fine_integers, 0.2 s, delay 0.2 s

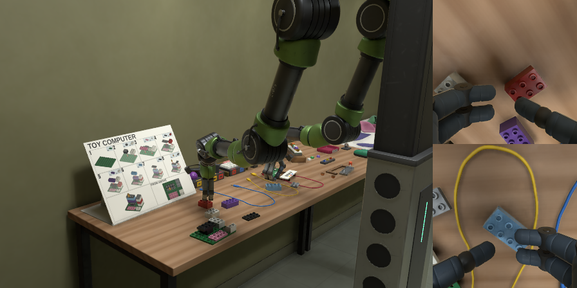R 526 -351 43, 0 0 -100, -3 100 0, 20, tips 0 -19 129, 12 18 131, -12 18 131. L 579 8 44, 0 1 -100, 73 -68 -1, 19, tips 0 19 129, 12 -18 131, -12 -18 130. Base. Camera -494 1161 672, 64 -72 -26, -74 -67 2
52627,-35128,4316,399,-31409,25,1982,0,-1861,12903,1151,1831,13089,-1152,1833,13088,57932,785,4369,-28754,-12472,-22,1920,0,1869,12946,1152,-1768,13068,-1152,-1755,13004,0,0,0

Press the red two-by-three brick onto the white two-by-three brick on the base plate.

52615,-35152,4275,406,-31400,-4,2038,0,-1881,12913,1151,1877,13086,-1151,1879,13085,59685,-1202,4267,-28836,-12412,-19,1962,0,1846,12903,1151,-1733,13029,-1151,-1738,13002,10,-4,0
